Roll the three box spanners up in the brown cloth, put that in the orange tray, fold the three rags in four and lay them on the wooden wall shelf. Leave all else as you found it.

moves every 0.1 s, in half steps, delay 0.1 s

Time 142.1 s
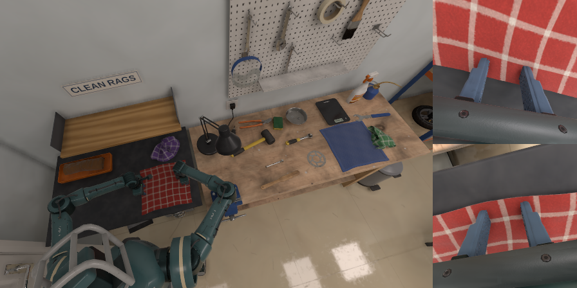C562 R440806349500600500524500403040e500733309 L375805333500600500524500403040e314728295

hold
R500508500500500500500
R500508500500500500493 L500508500500500500494
R500508500500500500500
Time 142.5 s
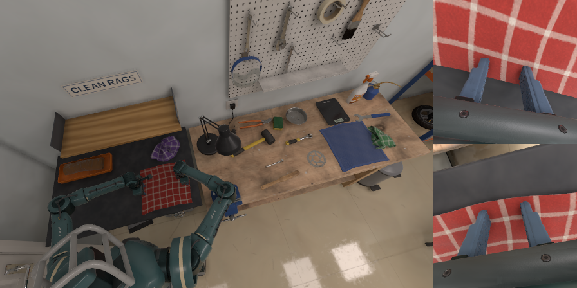C562 R440806349500600500524500403040e500733309 L375805333500600500524500403039e314729295

hold
L498506500
R502508500500500500494 L498506500500500500493
hold
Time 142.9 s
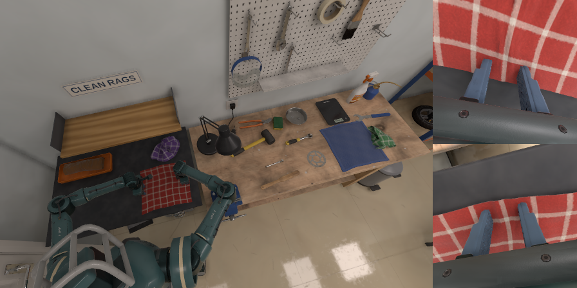C562 R440806349500600500524500403029e500733309 L375805333500600500524500403030e314729295

hold
hold
R502506500500500500494 L500508502500500500494
hold
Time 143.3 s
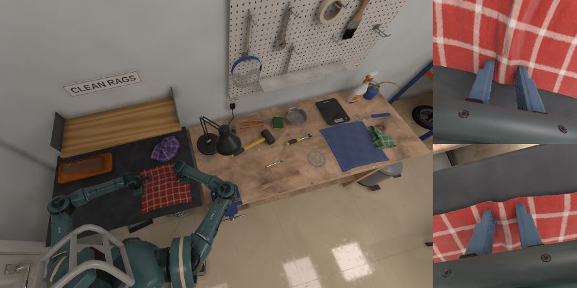C562 R440806349500600500524500403024e500733309 L375805333500600500524500403023e314729295

R500508502
L498506500
R501508502500500500493 L498506500500500500494
L498508501
hold
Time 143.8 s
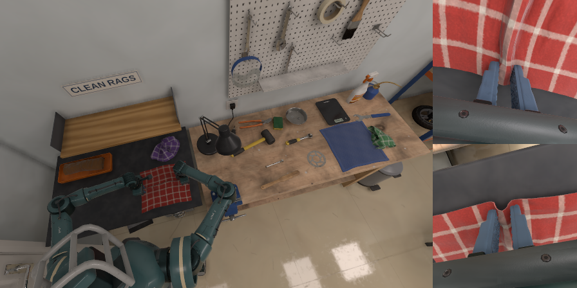C562 R440806349500600500525500403015e500733309 L375805333500600500524500403016e314729295

hold
R502508500500502500492 L498506501500500502492
R502508500500502500492 L498508501500500502492
hold
R502508500500500500495 L500506500500500500495
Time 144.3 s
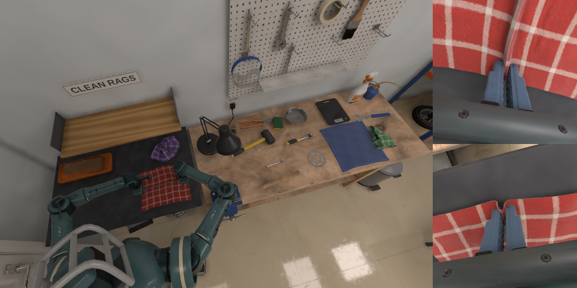C562 R440806349499600500524500403005e501733309 L375805333500600500524500403006e314729295

hold
hold
L498508500
hold
